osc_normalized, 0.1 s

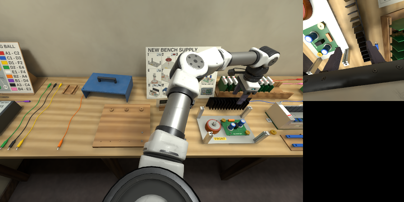R 715 -441 120, -1 0 -100, 99 -12 -1, 60. Base. Head 0 48. Camera 249 0 610, 67 0 -74, 0 -100 0

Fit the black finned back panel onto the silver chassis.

[0.063, 0.009, -0.021, -0.002, 0.004, 0.062, -0.08, 0.000, 0.000, 0.000, 0.000, 0.000]
